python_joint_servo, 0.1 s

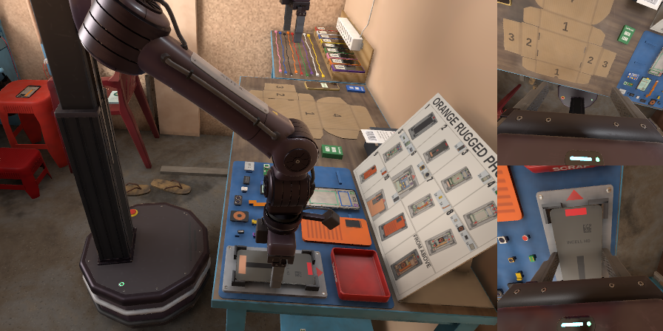R joints 65 82 -99 76 -55 5 96, 357 -577 26, 1 0 -100, -19 -98 0, 76. L joints 118 9 -111 81 -78 30 160, 509 20 315, 0 0 -100, 0 -100 0, 110. Torso joints 797. Base. Camera 200 -1003 607, 16 78 -60, 99 -16 6
right.servo_j([1.130, 1.435, -1.733, 1.320, -0.966, 0.084, 1.674])
right.gripper.move(0.076)
left.servo_j([2.060, 0.155, -1.936, 1.421, -1.367, 0.518, 2.801])
left.gripper.move(0.110)
torso.move(0.797)
base.move(0.000, 0.000, 0.000)

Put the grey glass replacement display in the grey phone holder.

right.servo_j([1.108, 1.406, -1.749, 1.289, -0.937, 0.099, 1.676])
right.gripper.move(0.066)
left.servo_j([2.061, 0.142, -1.940, 1.403, -1.371, 0.526, 2.793])
torso.move(0.795)
